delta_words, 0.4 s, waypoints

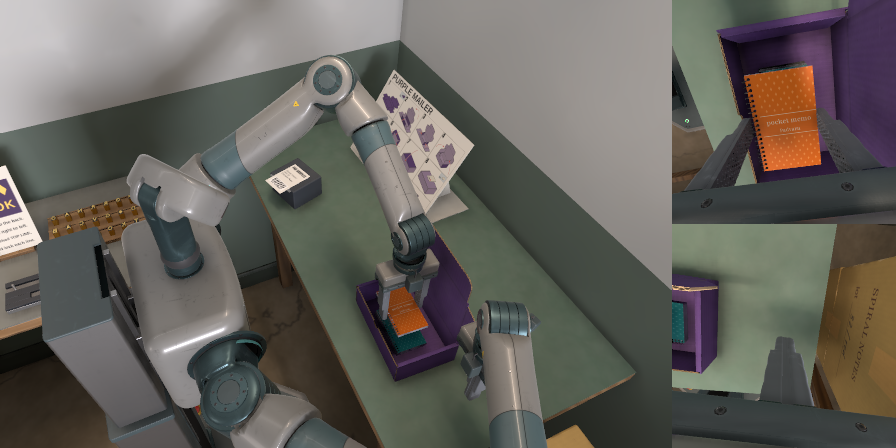R 266 973 435, 0 100 0, 35 0 -93, 0. L 146 1008 658, 0 100 0, 94 0 35, 79. Base. Camera 1118, 0 74 68, 100 1 0

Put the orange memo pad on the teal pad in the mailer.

R right 0 open 1 L right 5 down 64 away 2 tipaway 0 close 11 B500500500
